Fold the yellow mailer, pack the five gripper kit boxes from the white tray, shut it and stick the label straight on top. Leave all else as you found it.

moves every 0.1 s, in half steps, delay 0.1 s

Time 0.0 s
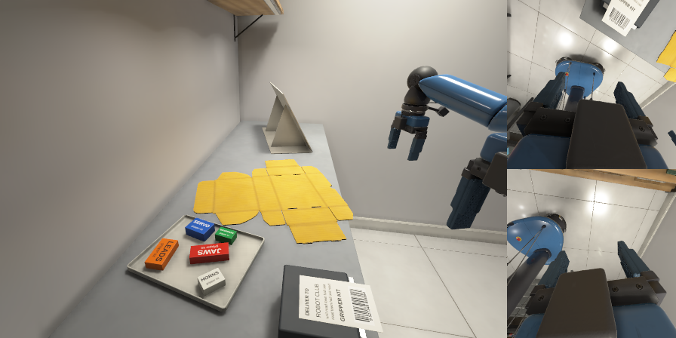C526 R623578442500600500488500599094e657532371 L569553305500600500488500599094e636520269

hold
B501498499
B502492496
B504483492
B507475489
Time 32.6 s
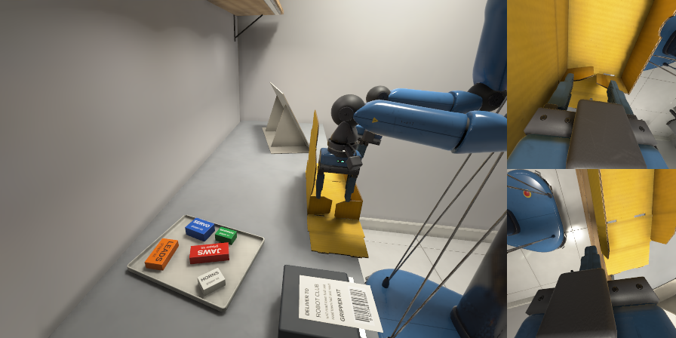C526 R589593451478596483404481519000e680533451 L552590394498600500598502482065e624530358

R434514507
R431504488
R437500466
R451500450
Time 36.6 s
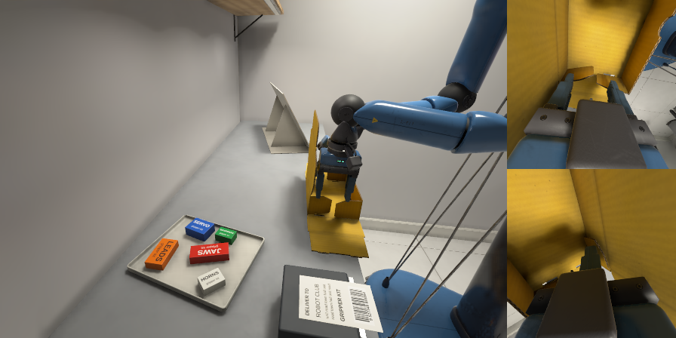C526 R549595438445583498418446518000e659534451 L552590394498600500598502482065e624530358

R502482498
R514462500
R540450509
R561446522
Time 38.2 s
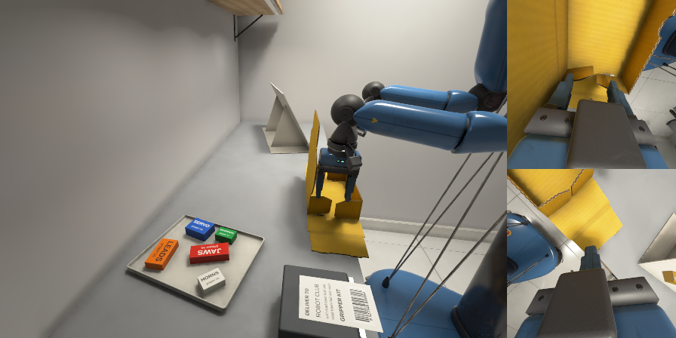C526 R581587471461592490430478568000e678533448 L552590394498600500598502481065e624530358

R512520520463556472500
R512520520461556472500
R510520523461556472500
R510522523460556470500
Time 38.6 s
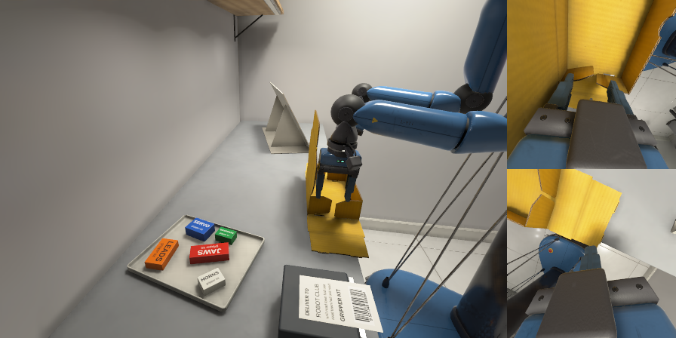C526 R585591476473593476466514593000e669534451 L552590394498600500598502481065e624530358

R512522520460556470500
R512520520461554474500
R509516519468548477500
R506514513474538480500
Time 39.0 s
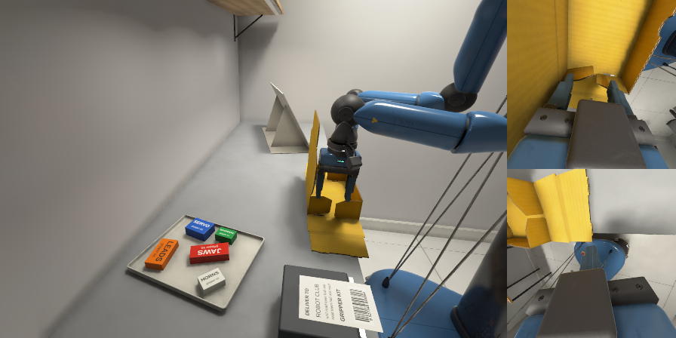C526 R588596481478588458512546588000e662534456 L552590394498600500598502481065e624530358

R501508508486520488500
R496504503495506497500
R496502501
hold
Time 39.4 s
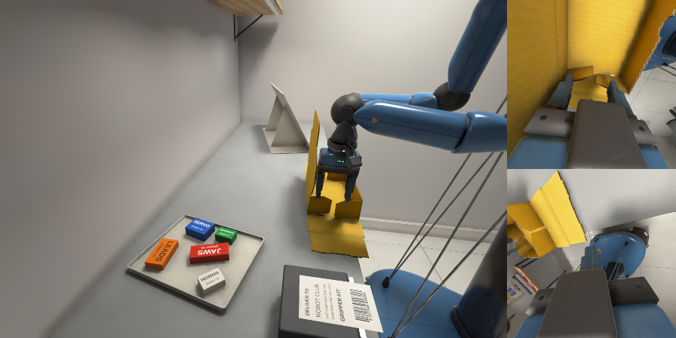C526 R589597483477584451532554578000e660534458 L552590394498600500598502481065e624530358

hold
hold
R494502499
R494504499
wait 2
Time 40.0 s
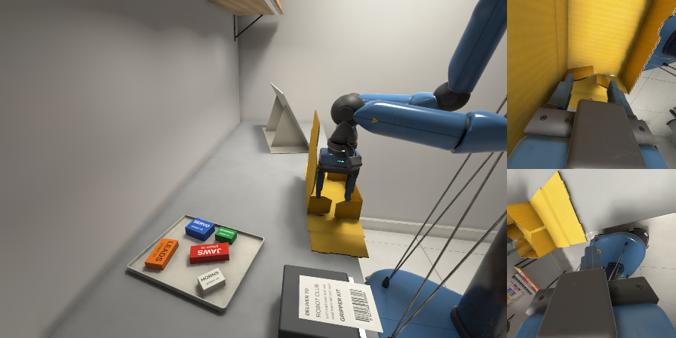C526 R589598482477584451531554578000e660534458 L552590394498600500598502481065e624530358

hold
R494522501
R492544501
R490560500500498500500
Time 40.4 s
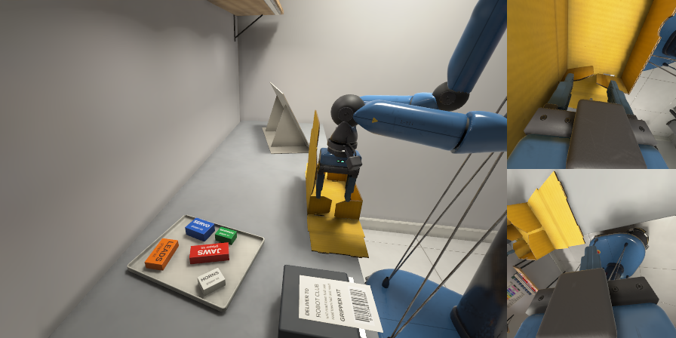C526 R589601483477584451531554578000e659534459 L552590394498600500598502481065e624530358

R489564496
R488536478
R488498464502500500510
R485462470502502502507
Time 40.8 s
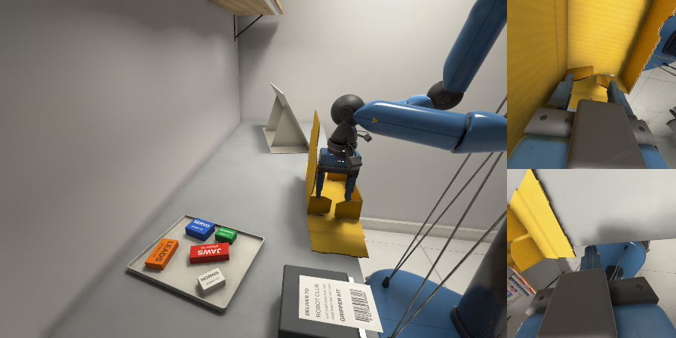C526 R587610479477584450530554578000e657533461 L552590394498600500598502481065e624530358

R477442486500502502513
R461442495499504506500
R442454496500506510525
R430462496502506510500
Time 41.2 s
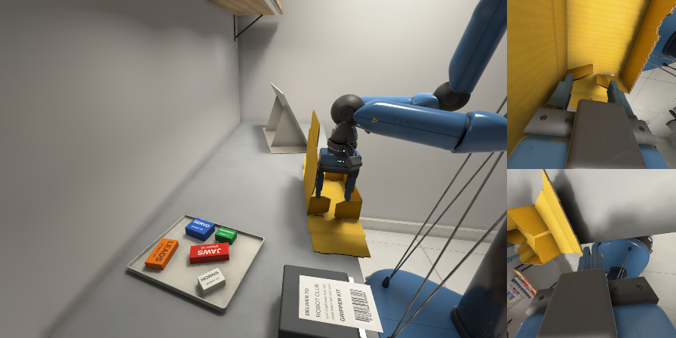C526 R581599477473584452530554578009e659534458 L552590394498600500598502482065e624530358

R428466496502506510523
R430466492504506513500
R433464487507502515507
R439462476511492518500
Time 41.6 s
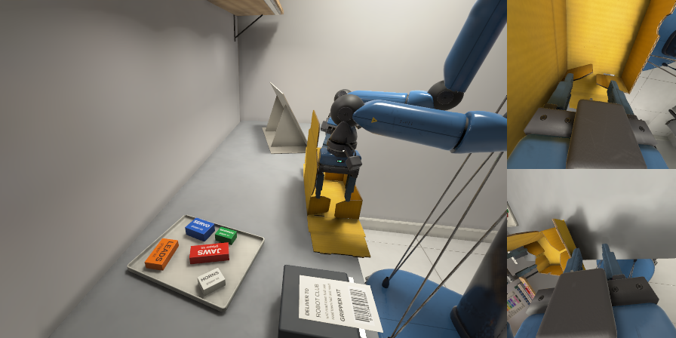C526 R567590475464582456528555579046e655533459 L552590394498600500598502482065e624530358

R449462462516484520500
R464468447510486512500
R475478439505494505500
R484488442
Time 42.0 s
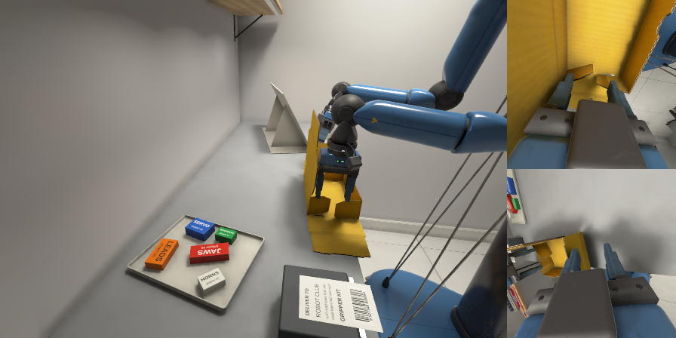C526 R558582466459582460515550585046e654533458 L552590394498600500598502482065e624530358

R489496447
R493506459498498498500
hold
hold
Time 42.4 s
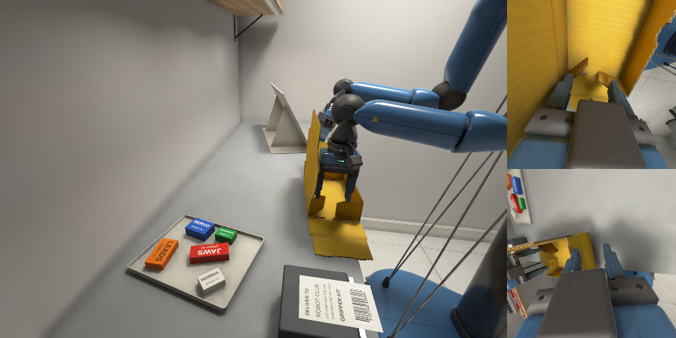C526 R556580461457581460515549586044e656533456 L552590393497600498598502483067e624530358

R496514478
R497514480
R494516489500496498500
R492518499
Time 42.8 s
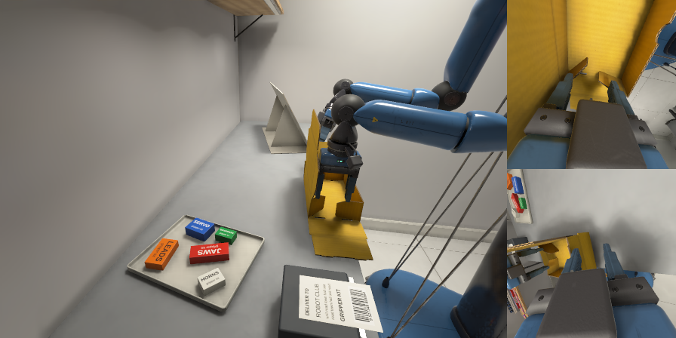C526 R556580461457581460514550585044e656533456 L552590393497600498598502483067e624530358

R492518510500496498500
R491514520500496498500 L508528501503502493497
R490510524500496498500 L509528494501498494500
R492508526 L510528490501494494495
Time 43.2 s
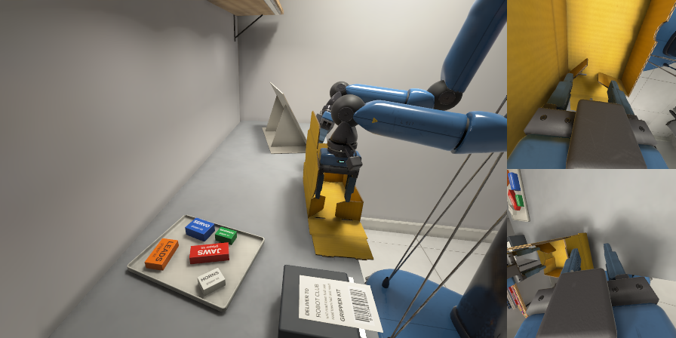C526 R555582464460581458511550586046e652533458 L552590393498600500598502483065e624531358

R495506517500498500500 L512528488501492494500
L514526487501492494500
L512522488
L512514490499496494500
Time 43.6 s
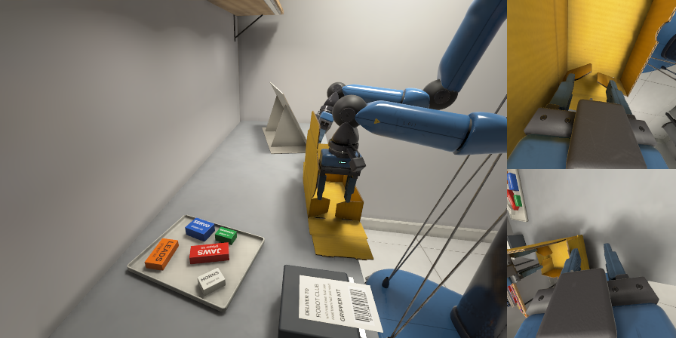C526 R554583467460581457510550586046e651533459 L553590392498600500599502487061e625531357

L511508492
L509504494
R500500500 L506504497
hold
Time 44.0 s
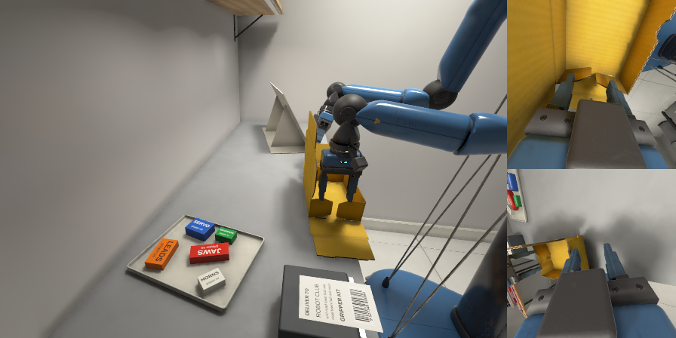C526 R554583466460581457510550586046e651533459 L554589391500600500599500488062e626531357

hold
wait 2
R502500500
hold
R502500500
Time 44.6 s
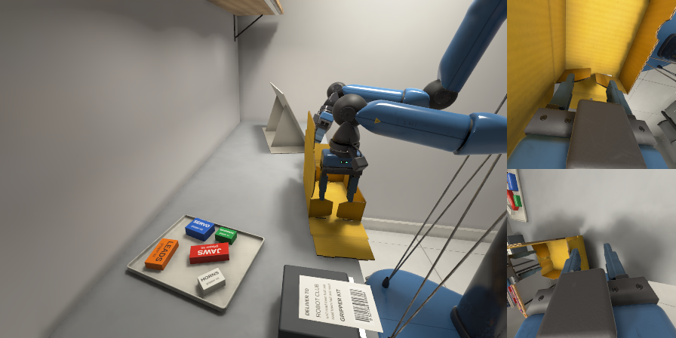C526 R555583466460581458510550586046e651533459 L554589391500600500599500488062e626531357

hold
hold
R498498490
R494494479
R493494473
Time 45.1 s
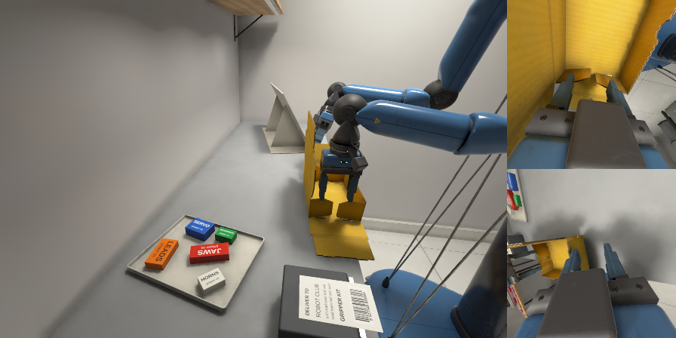C526 R555583466460581458510550586046e651533459 L554589392500600499599500488062e626531357

R495496470
R496496468
R496496468
R497498472 L504512497
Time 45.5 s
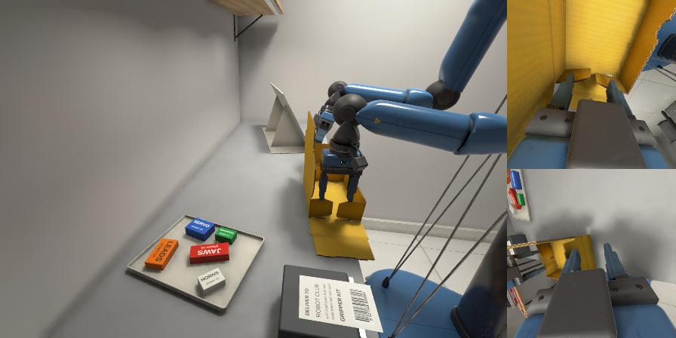C526 R553581459460581458511550586046e652533458 L554589392500600500599500488062e626531357

R498500476 L505518495500500500503
R497500484 L505524493
L507530491500498498503
R498502498
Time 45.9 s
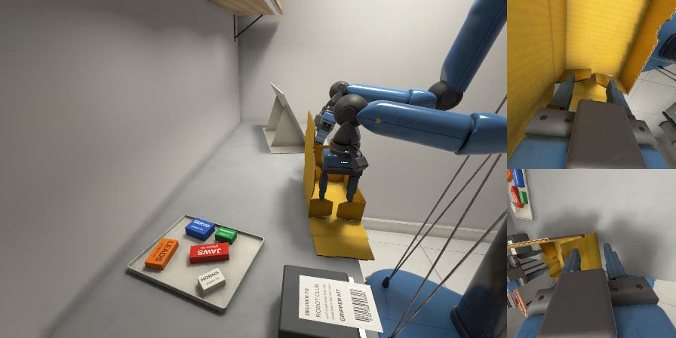C526 R553581455460581458511550586046e653533456 L554590391499600500599501488061e626531357

hold
hold
hold
hold
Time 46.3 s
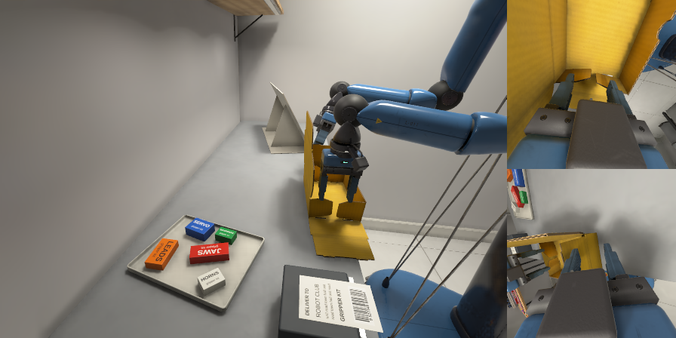C526 R553581455460581457510550586046e653533456 L554590391499600500599501488063e626531357

hold
hold
hold
R493502497
R491502497
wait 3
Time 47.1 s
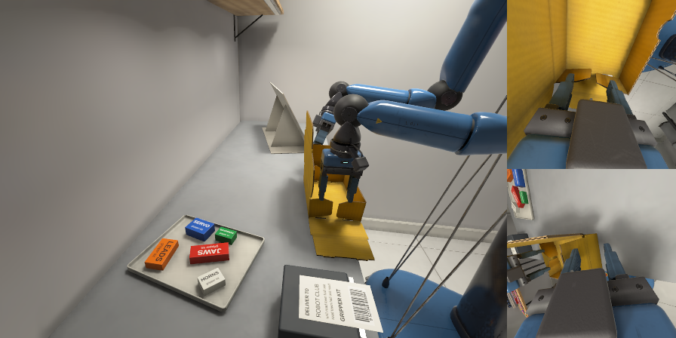C526 R553581454460581457510550586046e652533457 L554590391499600500599501488063e626531357

R495506483 L508532490499500496497
R492514467
R493520459
R493520459502498498500
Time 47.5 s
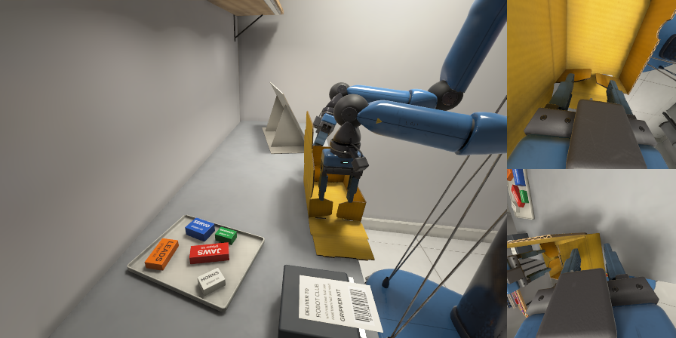C526 R552582451460581457510550586046e653533456 L554590391499600500599501488063e626531357

R493524459
R493526461504500499500 L507530493
R494526468518500499500
R494530479534500496500
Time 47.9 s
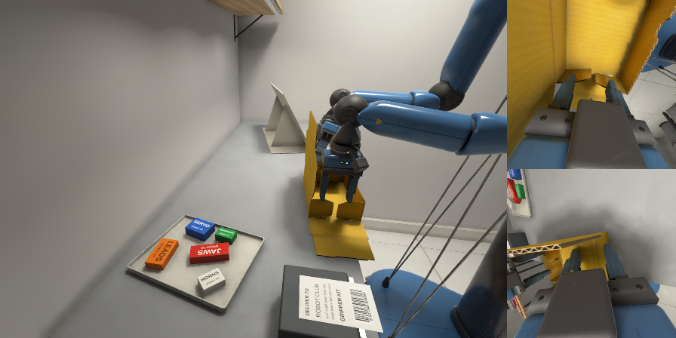C526 R551587443460582459510549587046e653533455 L554590391499600500599501488059e626531357

R496534487542500495500
R495536495546500494497
R496536501547500500500
R495532507542502509486
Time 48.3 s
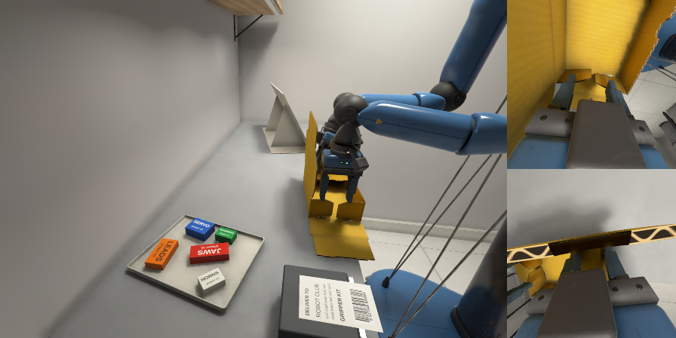C526 R551593440463592484511521597046e651533452 L554590391499600500599501488059e626531357

R493526516529504525500
R489518520517502540484
R491514516509500541500
R490512512506500535490
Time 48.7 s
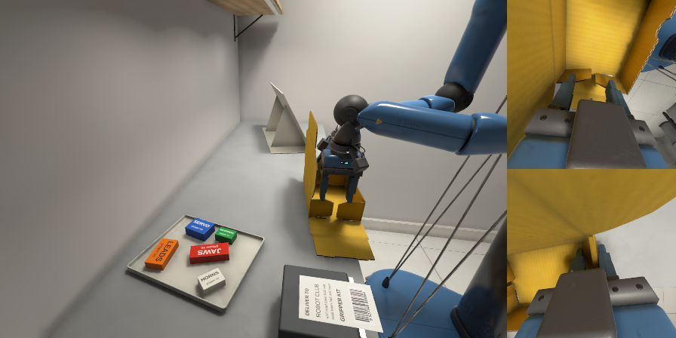C526 R550597443444582506511501599026e661534452 L554590391499600500599501488059e626531357

R492514510505502519490
R493516507505502505490
R495510507504502499490
R495504505504502499491
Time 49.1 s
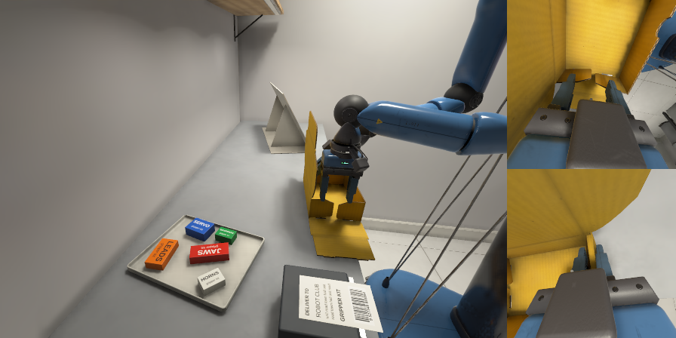C526 R549597443433574506511502599019e664534452 L554590391499600500599501488059e626531357

R495496505506502499492
R494490503506502499492
R494492503506502499493
R494498501504502499493
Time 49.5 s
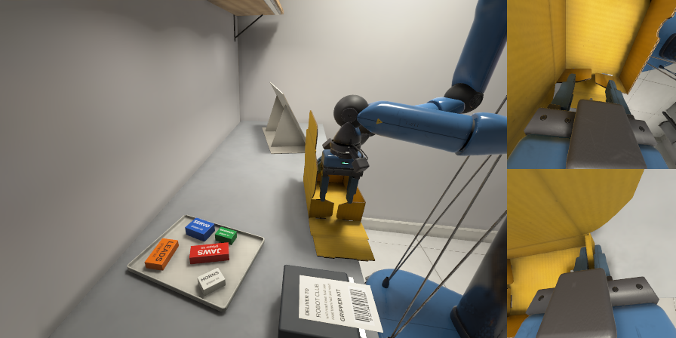C526 R549595444433574506511501599014e665534452 L554590391499600499599501488059e626531356

R494500501502502500494
hold
hold
hold
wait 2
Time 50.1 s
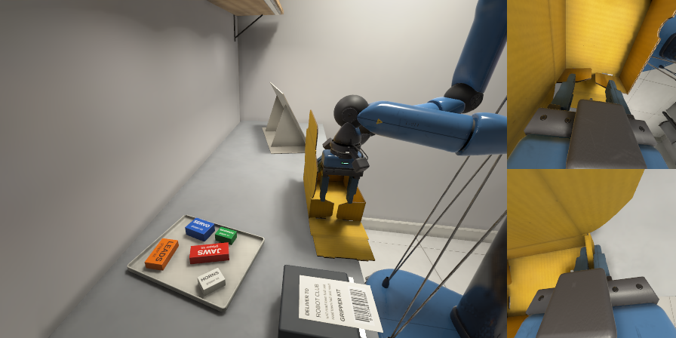C526 R549595444433574508511499599013e665534452 L554590391499600499599501488059e626531356

R494500501
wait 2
R494514501498500498506 L508522497
R494530501 L508516497
R496538501 L508514497
R500546502
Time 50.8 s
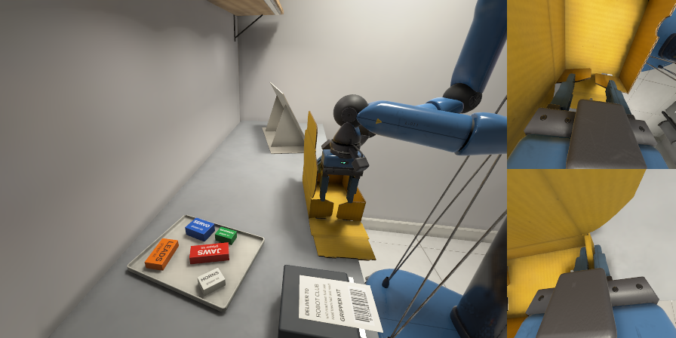C526 R549597444433574507511500599014e664534452 L554590391499600499599501488060e626531357

R502550502500504498506
R502546502
R502540502
hold
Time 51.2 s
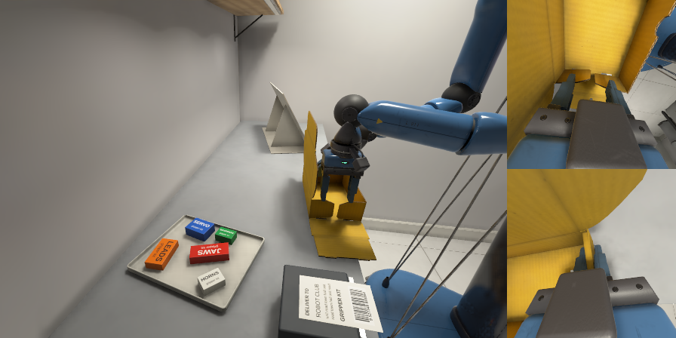C526 R549600444433574507510500599014e663534452 L554590391500600499599500488059e626531357

hold
hold
hold
hold
R500530502502504502490 L501496496
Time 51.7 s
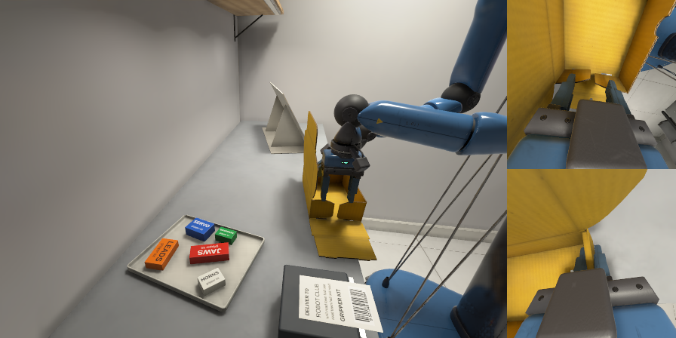C526 R549601444434575507510500599014e662534452 L554590391500600499599500488059e626531357

R500526502 L503474491
R500524502 L501458473
L506458450
L511480425502496500500
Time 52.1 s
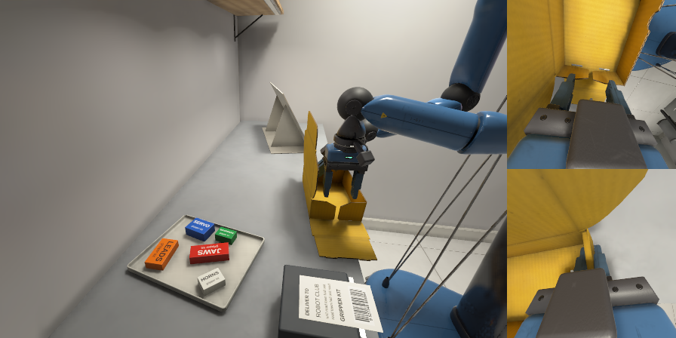C526 R549601444434575507510500599013e663534452 L556584388500600499599500488060e628532355

L515504412504490497491
L515518422508468490500
L510524439514446485482
L506526454517436483500
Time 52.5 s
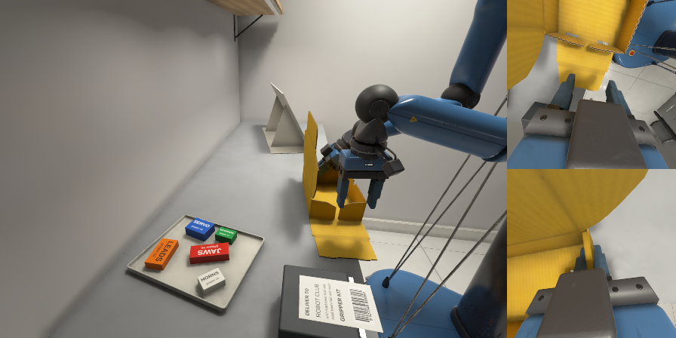C526 R549601444434575507510500599013e662534452 L559583371503600504600497500060e634533350

L506524464517434483473
L505522469517432483500
L505524469519432480464
L505524469519432482500
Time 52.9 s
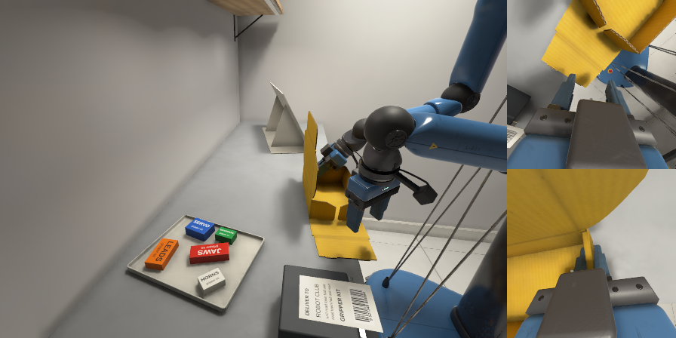C526 R549601444434575507510500599013e662534452 L561587362509597521587482547051e635533347

L504522467519432482478
L504522467517434483500
L505522469517432483493
L507524468519432482500
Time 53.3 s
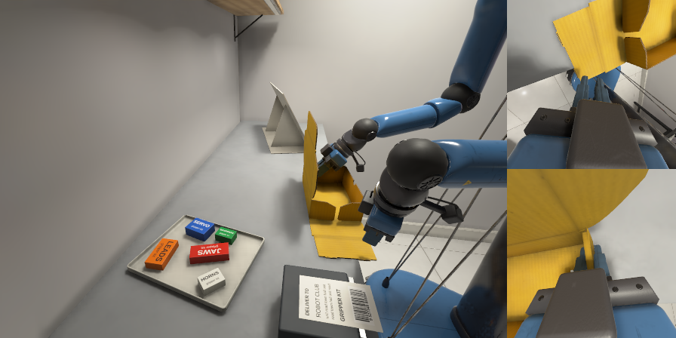C526 R549601444434575507510500599013e662534452 L563593354505591541543461581008e639534345

L505524469517434483494
L503520473516444485500
L502516479512456488500
L498510488507474493500
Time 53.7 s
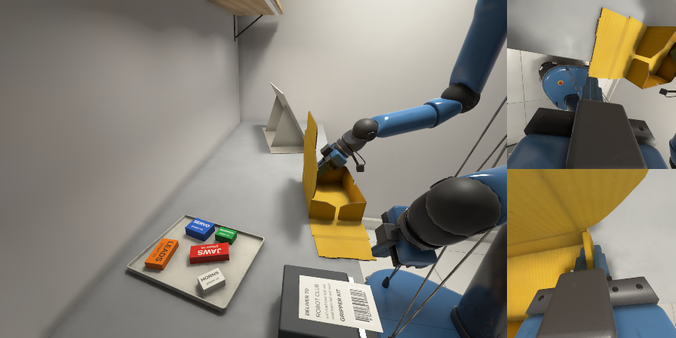C526 R549601444434575507510500599013e662534452 L565596349495585552502448585000e642534345

hold
hold
hold
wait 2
L494504501
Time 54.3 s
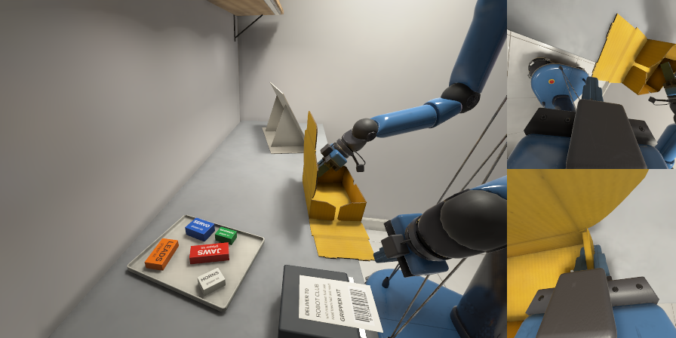C526 R549601444434575507510500599013e662534452 L565597347491584554490445583000e643534345

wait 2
L496502499
hold
L496506499
L494520501
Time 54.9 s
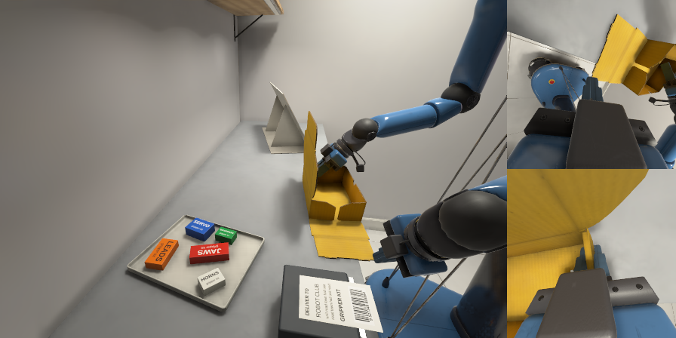C526 R549601444434575507510500599013e662534452 L565598347491584554491445583000e642534345

L492540501
L492556501
L493562505
L496542523
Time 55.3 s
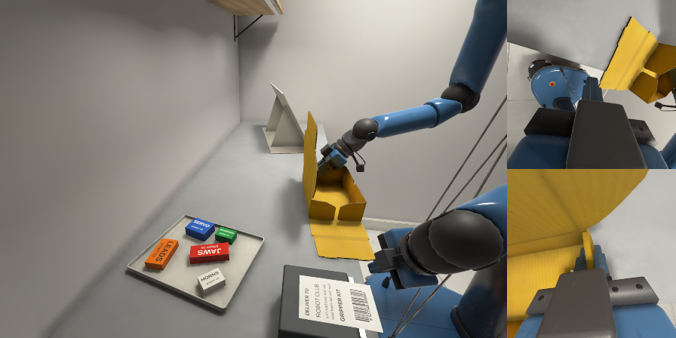C526 R549601444434575507510500599013e662534452 L564607348491583554491445583000e640534344

L496510537498500500510
L495472531498498500506
L489446518500498502512
L474442517503496506500
